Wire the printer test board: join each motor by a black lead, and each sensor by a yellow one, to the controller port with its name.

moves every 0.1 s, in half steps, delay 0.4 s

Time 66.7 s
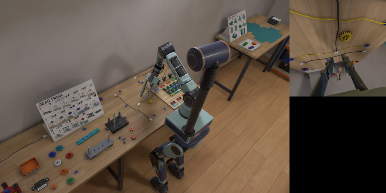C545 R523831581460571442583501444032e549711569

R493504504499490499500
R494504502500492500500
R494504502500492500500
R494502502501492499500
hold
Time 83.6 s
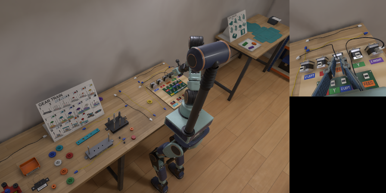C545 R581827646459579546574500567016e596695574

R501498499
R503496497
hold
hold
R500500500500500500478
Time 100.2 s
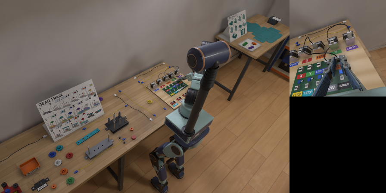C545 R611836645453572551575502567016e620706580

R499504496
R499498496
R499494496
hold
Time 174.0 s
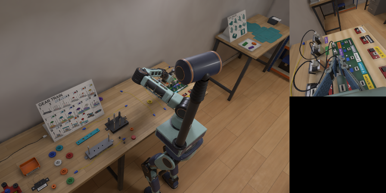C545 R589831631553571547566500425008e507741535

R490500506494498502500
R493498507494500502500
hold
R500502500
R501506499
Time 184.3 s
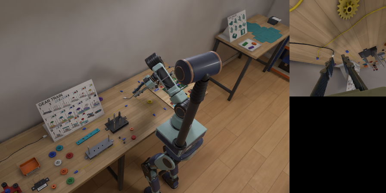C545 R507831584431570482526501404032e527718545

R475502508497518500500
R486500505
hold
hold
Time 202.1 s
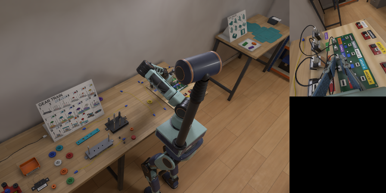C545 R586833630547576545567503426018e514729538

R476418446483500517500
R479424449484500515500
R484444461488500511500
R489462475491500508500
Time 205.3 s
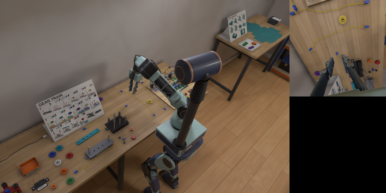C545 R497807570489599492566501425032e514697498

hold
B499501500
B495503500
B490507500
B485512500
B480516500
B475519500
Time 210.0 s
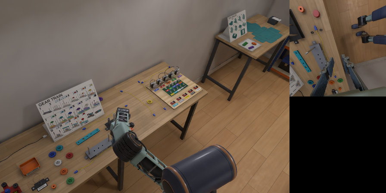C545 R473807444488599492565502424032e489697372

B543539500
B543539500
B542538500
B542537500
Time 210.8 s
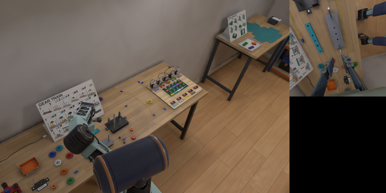C545 R424807450488599492565502424032e440697378

B530526500
B527524500
B524521500
B520518500
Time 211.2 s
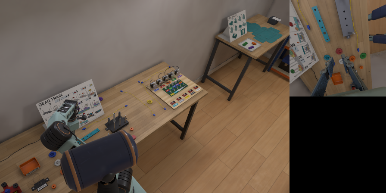C545 R401807453488599492565502424032e418697381

B515514500
B511510500
B507506500
hold
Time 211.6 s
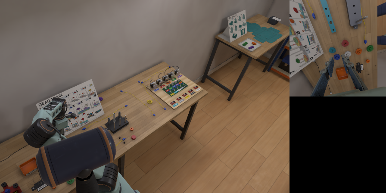C545 R386807455489599492565501424032e402697383

hold
hold
hold
hold
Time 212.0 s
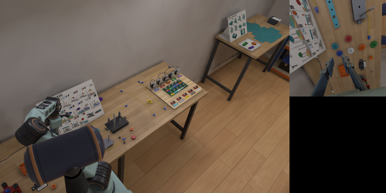C545 R379807456489599492565501424032e395697384

R489502497497500503500
R475502490494500505500
R453506483492500509500
R431508476486500515500
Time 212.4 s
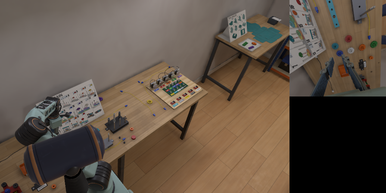C545 R379807456488599492565502424032e395697384

R408512466482498519500
R392512463480500523500e483526523
R381512456479500524500
R379514458480500523500
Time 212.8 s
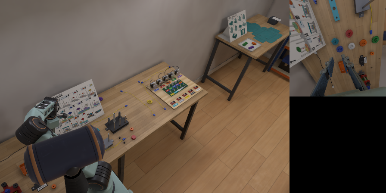C545 R371808454483598487565501424032e395697386

R382512461482500522500
R381512459482500522500e478544520
R381512459483500517500
R381512459485500516500
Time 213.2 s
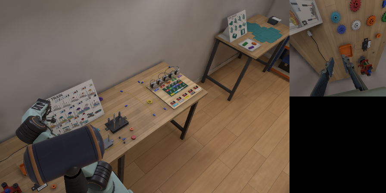C545 R344812445467590472566500425032e390704392

R379512460486500518500
R383514462488500516500e474560515
R392516465489500512500e474566513
R404522468491500511500
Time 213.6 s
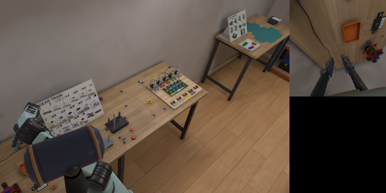C545 R321814437457582462566500425032e387712395

R424532474494502508500
R447538483498502507500
R468540488500502506500
R483540493
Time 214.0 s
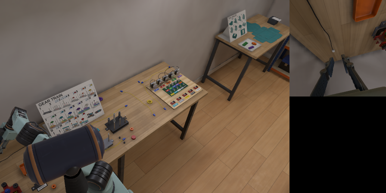C545 R297818429451574454567499426032e381725399

R493528498
R497518497
R499506499
hold
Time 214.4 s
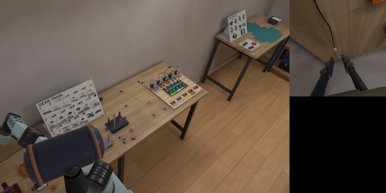C545 R287827426448571453567500426032e378738402

hold
hold
hold
R495510497
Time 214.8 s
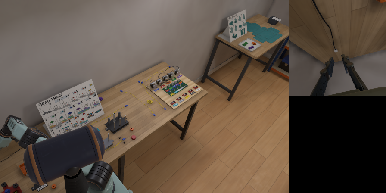C545 R286829425447571453567500426032e378740402

R486520494
R475534487
R468544483
R470546481497502500500
R477540486
R485532489
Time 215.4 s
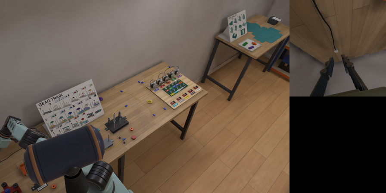C545 R284832424448571453567500426032e377745403

R491524492
R495516494
R496508498
hold
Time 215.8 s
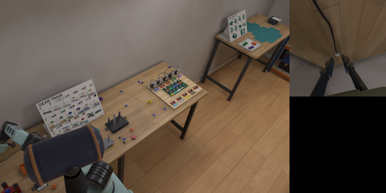C545 R278841421448571452567499426032e377755404

hold
R500500500500500500468
hold
hold
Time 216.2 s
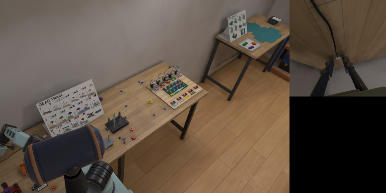C545 R277844419447570452567499425032e377758404

hold
hold
hold
hold
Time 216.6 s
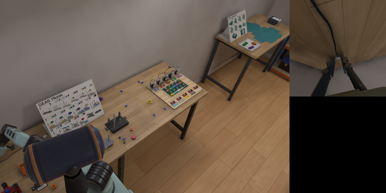C545 R277844420447570452567499425018e377758404

hold
R501498501
R501494501
R504488502
R508480503501498499500
R514470509503494495500e500480494
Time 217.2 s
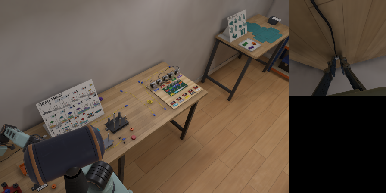C545 R277844420447570452567499425016e377758404

R520464514506490492500e502478496
R529456517509488492500e499470499
R534448520510486491500
R541432525513480488500
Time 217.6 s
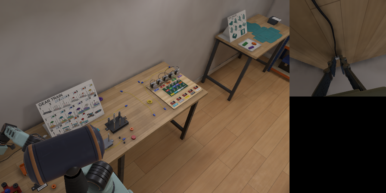C545 R278842420448571452567500426016e377755404

R548426530516476485500
R556420536521474484500
R561414539525470483500
R564412542528468483500
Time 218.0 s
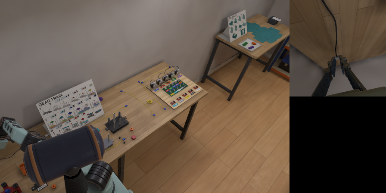C545 R284832424456576453573500431016e377748403

R568408546531464483500
R571408547532464485500e505454479
R571406547533464486500e507446469
R568406544533464489500e512436462
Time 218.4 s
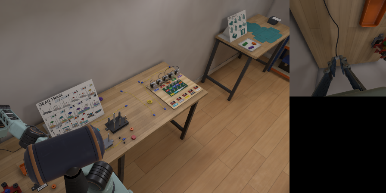C545 R297813432476589460586500449016e379735403

R565404543532466491500e517436456
R563402543532468493500
R559400539531470496500
R555398534530472497500
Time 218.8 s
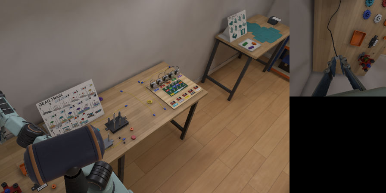C545 R310795441492597476595500469016e381726398

R551396527528472499500
R549394518526474499500
R546394510524478500500e540444451
R542398502520482501500e541450453
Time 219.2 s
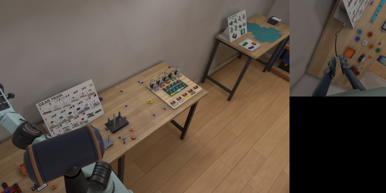C545 R325771451499600500600501495016e387707386

R536404495517484501500e542454460
R532414493515486502500e541458468
R528424489513488502500e540466473
R525436486510490502500e534472475
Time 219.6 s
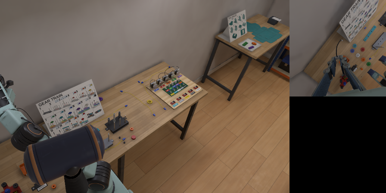C545 R336748454497598518599500513016e396694375

R521446484508490500500
R515458484507492502500
R512466487506494500500
R508478491
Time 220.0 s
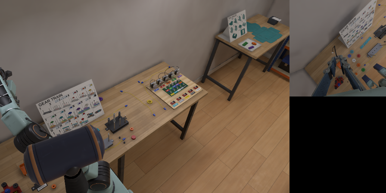C545 R343729452493596528597500523016e405686368

R505488493503498500500
hold
R501498499500500500500
hold
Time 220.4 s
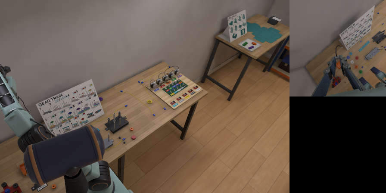C545 R346721449491594532596500528016e409683365

hold
hold
hold
hold
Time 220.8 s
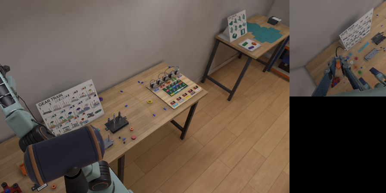C545 R346719448491594533596500529016e410682364

hold
hold
B499498500
B498495500
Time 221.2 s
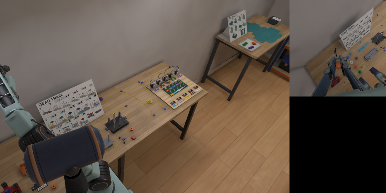C545 R346720448491594533596499529016e410682365

B497492500
B496488500
B494484500
B493481499
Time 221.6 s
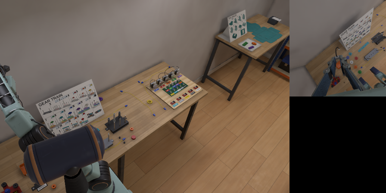C545 R346720448491594533596499529016e410682365

B492478499
B491474499
B489471500
B488469500
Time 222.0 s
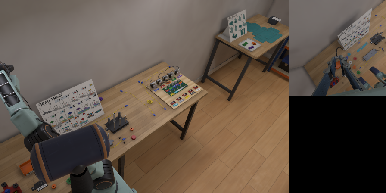C545 R351720450491594533596499529016e415682366

B488467499
B487465499
B487464499
B487463499
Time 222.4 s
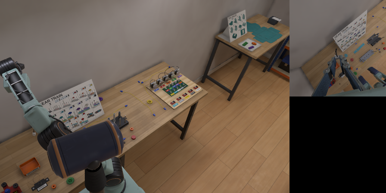C545 R362720454491594533596499528016e426682371

B486462499
B485461500
B486461500
B486462499
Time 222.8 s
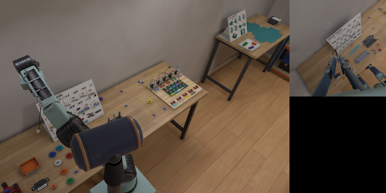C545 R378720460491594533596499528016e441682376

B486463499
B486463499
B487464499
B488467499
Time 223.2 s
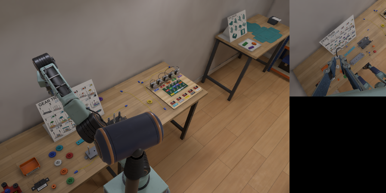C545 R397720467491594533596499528016e462682384

B489469500
B490471500
B491474499
B492478499
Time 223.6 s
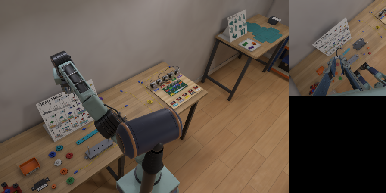C545 R411720472491594533596499528016e474682388

B492481500
B494484500
B495487500
B497491500
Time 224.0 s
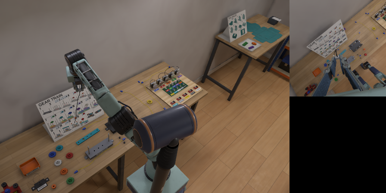C545 R425720478491594533596500527016e489682394

B498494500
hold
B501497500
B504494500
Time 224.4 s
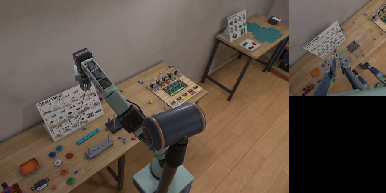C545 R432720480491594533596500527016e495682396

B506490500
B508486500
B510482500
B512479500
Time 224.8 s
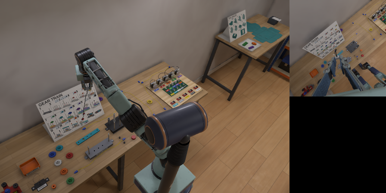C545 R433720481491594533596499527016e496682397

B514476500
B516473500
B517470500
B518468500
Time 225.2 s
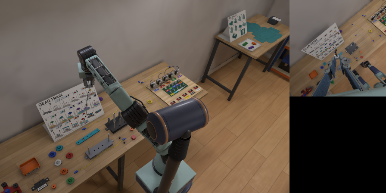C545 R435720487491594533596499527016e498682403

B520466500
B521465500
B522463501
B522462501
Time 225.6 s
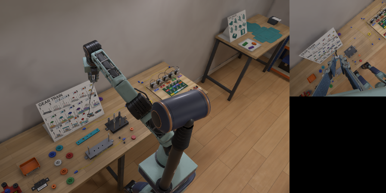C545 R439720499491594533596499527016e502682415

B523461500
B523461500
B523461500
B522462500
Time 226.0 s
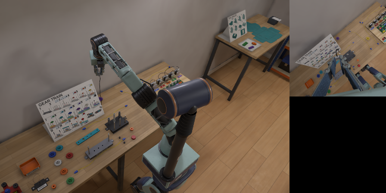C545 R446720518491594533596499528016e510682436

B521463500
B521464501
B520466501
B518469500
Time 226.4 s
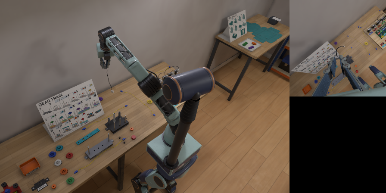C545 R453720537491594533596499528016e517682455

B517471500
B516473500
B514475500
B512479500
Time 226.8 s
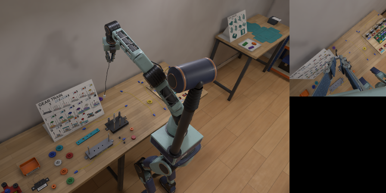C545 R459720553491594533596499528016e522682471

B510483500
B508487500
B506490500
B504494500
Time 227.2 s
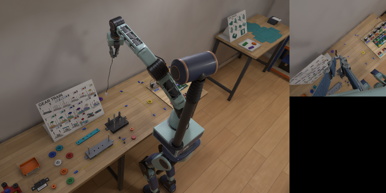C545 R463720566491594533596499528016e527682482

hold
hold
hold
hold
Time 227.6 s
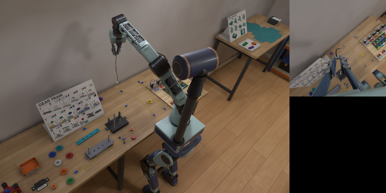C545 R465720571491594533596499528016e528682487

hold
hold
hold
hold
